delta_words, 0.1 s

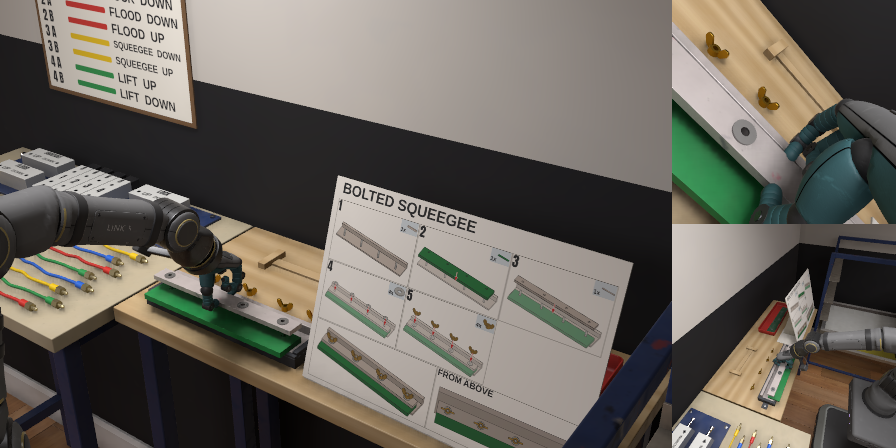R -189 737 1186, -1 100 1, 58 0 82, 14, tips 14 21 91, 14 57 92, 5 38 53. Base. Camera 784, -1 45 89, 100 2 0

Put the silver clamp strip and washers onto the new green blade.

R away 3 tipaway 0 close 14t500508497i502490495m500500500 B500500500
